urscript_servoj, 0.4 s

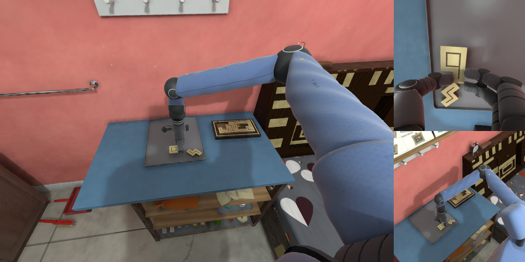R joints 93 26 -107 100 -74 0 169, 743 -62 52, 0 1 -100, 100 -9 0, 17, tips 0 -22 159, 15 18 160, -15 18 160. Torso joints 687. Base. Camera 139 -23 728, 71 -16 -68, -22 -98 0
servoj([1.6263, 0.4489, -1.8684, 1.7520, -1.2867, 0.0005, 2.9570])
rq_move(226)
set_thumb([0.000, -0.022, 0.159])
set_index([0.015, 0.018, 0.160])
set_middle([-0.015, 0.018, 0.160])
set_torso([0.687])
set_base([0.000, 0.000, 0.0000])

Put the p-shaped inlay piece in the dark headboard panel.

servoj([1.6365, 0.4996, -1.8846, 1.7233, -1.2769, 0.0178, 2.8858])
rq_move(250)
set_thumb([0.000, -0.017, 0.157])
set_index([0.015, 0.014, 0.158])
set_middle([-0.015, 0.013, 0.158])
set_torso([0.689])
set_base([0.000, 0.000, -0.0005])
